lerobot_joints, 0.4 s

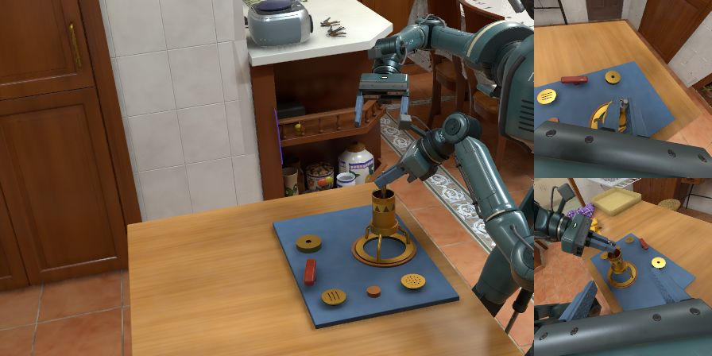R joints 65 84 -57 137 -73 43 -15, 379 -162 1077, 39 73 -56, 88 -47 0, 90. L joints 49 25 -55 132 -150 87 41, 430 -3 1009, 63 -46 -63, -59 -81 -1, 11. Torso joints 387. Base. Camera 882 1277 1705, -14 -88 -45, -98 20 -9
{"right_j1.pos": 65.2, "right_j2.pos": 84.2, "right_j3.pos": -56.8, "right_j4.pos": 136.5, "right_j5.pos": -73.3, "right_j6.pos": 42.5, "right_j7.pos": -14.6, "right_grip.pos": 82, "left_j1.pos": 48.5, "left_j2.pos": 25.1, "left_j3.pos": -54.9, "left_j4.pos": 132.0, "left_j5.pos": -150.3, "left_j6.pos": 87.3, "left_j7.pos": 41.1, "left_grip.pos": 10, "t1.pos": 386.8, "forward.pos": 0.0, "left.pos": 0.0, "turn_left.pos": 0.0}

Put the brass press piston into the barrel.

{"right_j1.pos": 65.2, "right_j2.pos": 84.1, "right_j3.pos": -56.8, "right_j4.pos": 136.5, "right_j5.pos": -73.3, "right_j6.pos": 42.5, "right_j7.pos": -14.7, "right_grip.pos": 82, "left_j1.pos": 46.3, "left_j2.pos": 26.0, "left_j3.pos": -56.2, "left_j4.pos": 131.5, "left_j5.pos": -152.6, "left_j6.pos": 84.8, "left_j7.pos": 40.8, "left_grip.pos": 0, "t1.pos": 386.9, "forward.pos": 0.0, "left.pos": 0.0, "turn_left.pos": 0.0}
